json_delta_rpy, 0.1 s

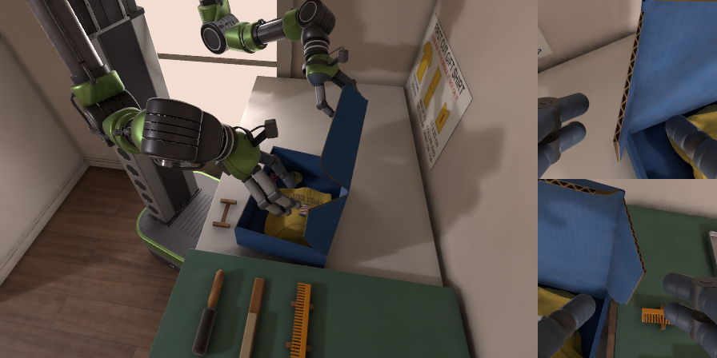R 633 -255 294, 72 17 -67, 42 -87 24, 49, tips 0 -32 145, 12 34 146, -12 34 146. L 621 84 248, 71 -16 -69, -24 -97 -3, 56, tips 0 37 146, 12 -36 147, -12 -38 147. Base. Camera 773 -562 730, -33 56 -76, 87 49 -2

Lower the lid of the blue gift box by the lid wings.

{"right": {"position": {"x": 7.8, "y": 2.5, "z": -7.5}, "rotation": {"roll": -0.3, "pitch": 0.9, "yaw": 0.3}, "grip": 0.34, "thumb": {"thumb_x": 0.0, "thumb_y": 2.1, "thumb_z": 0.7}, "index": {"index_x": 0.0, "index_y": -2.2, "index_z": 0.3}, "middle": {"middle_x": 0.0, "middle_y": -2.3, "middle_z": 0.3}}, "left": {"position": {"x": -0.2, "y": 1.3, "z": 0.5}, "rotation": {"roll": -0.1, "pitch": 1.3, "yaw": -1.0}, "grip": 0.38, "thumb": {"thumb_x": 0.0, "thumb_y": -2.7, "thumb_z": 0.0}, "index": {"index_x": 0.0, "index_y": 2.7, "index_z": 0.0}, "middle": {"middle_x": 0.0, "middle_y": 0.9, "middle_z": 0.0}}}
